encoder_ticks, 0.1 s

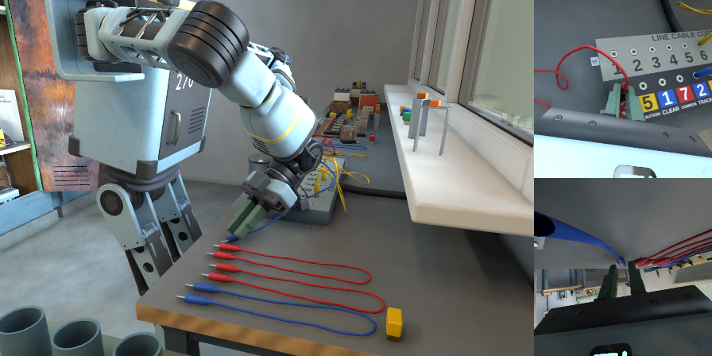R joints 103 31 -132 97 96 -99 12, 335 -332 23, -46 -63 -63, 80 -59 0, 19. L joints 86 62 -110 138 16 -57 77, 382 194 56, 60 -26 -75, -40 -92 0, 11. Torso joints 495. Base. Camera 558 -946 347, -25 92 -32, 96 26 2
3221,2399,551,3153,3135,922,2179,19,3022,2755,799,3618,2225,1395,2923,11,495,0,0,2048

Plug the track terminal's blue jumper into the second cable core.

3213,2395,551,3148,3126,928,2179,19,3024,2757,800,3620,2235,1394,2918,0,494,0,0,2048
